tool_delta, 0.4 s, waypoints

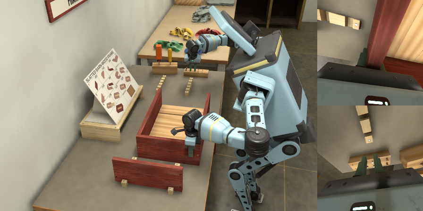R 210 1027 2030, 7 96 27, -98 0 22, 20. L 123 1045 1164, 0 100 0, 23 0 97, 19. Base. Camera 1117, -2 55 84, 100 3 0

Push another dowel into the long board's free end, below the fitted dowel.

R447525516499474500500 L500499500500500500481 B500500500
